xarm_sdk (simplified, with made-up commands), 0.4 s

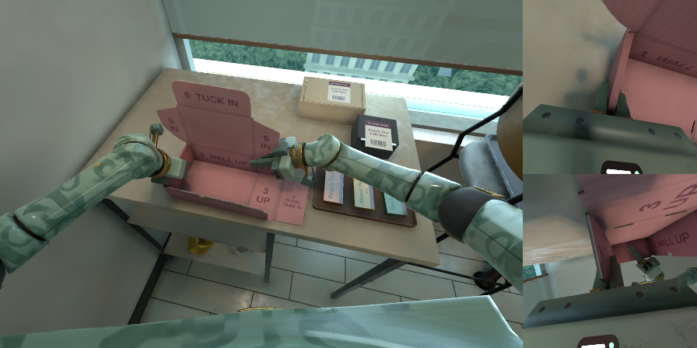R 525 -15 57, 27 87 -42, -96 30 0, 3. L 521 200 33, 44 -14 -89, -28 -96 1, 10. Base. Camera 113 -5 583, 57 -4 -82, -7 -100 0
right.set_servo_cartesian([524.9, -15.1, 57.0, 179.3, 65.1, -107.9])
right.set_gripper_position(21)
left.set_servo_cartesian([520.6, 200.3, 32.5, 179.5, -27.6, -16.0])
left.set_gripper_position(76)
base.move(0.0, 0.0, 0.0)

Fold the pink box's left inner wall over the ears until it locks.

right.set_servo_cartesian([522.6, -11.1, 56.9, 178.2, 65.1, -108.0])
right.set_gripper_position(0)
left.set_servo_cartesian([520.9, 197.1, 20.9, 179.3, -28.1, -15.2])
left.set_gripper_position(57)
base.move(0.0, -0.1, 0.0)
